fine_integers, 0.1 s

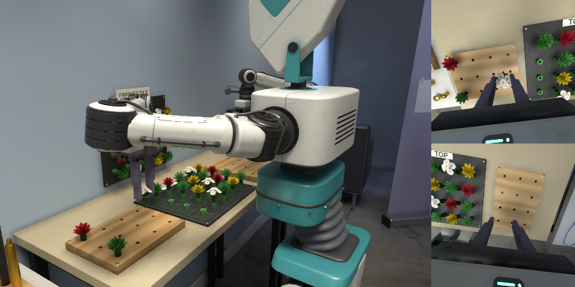R 409 -283 169, 0 0 -100, 10 -99 0, 53. L 410 274 111, 0 0 -100, 9 -100 0, 39. Base. Camera -281 837 489, 58 -77 -25, -80 -60 0
40904,-28302,16932,-31344,-1608,-81,5262,41009,27407,11095,-31377,-1457,2,3905,0,0,0

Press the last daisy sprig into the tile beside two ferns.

40930,-28270,16982,-31336,-1606,-85,5262,41929,23240,11265,-31402,-1469,-2,3623,5,-3,0
